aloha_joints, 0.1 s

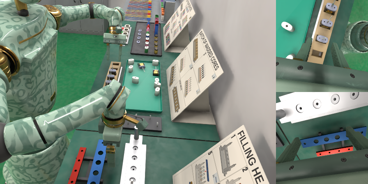R joints 97 64 -78 102 130 -120 79, 507 -355 100, 0 0 -100, 0 -100 0, 110. L joints 84 67 -65 126 -103 89 -54, 423 190 121, 1 -50 -87, -100 -8 3, 46. Torso joints 227. Base. Camera 581 -816 678, -2 80 -60, 100 6 5
[1.468, 1.161, -1.128, 2.202, -1.790, 1.562, -0.945, 0.42, 1.691, 1.111, -1.356, 1.785, 2.262, -2.094, 1.381, 1.00, 0.227, 0.000, 0.000, 0.000]

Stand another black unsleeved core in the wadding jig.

[1.492, 1.106, -1.128, 2.137, -1.806, 1.616, -0.771, 0.42, 1.691, 1.112, -1.356, 1.785, 2.262, -2.095, 1.382, 1.00, 0.227, 0.000, 0.000, 0.000]
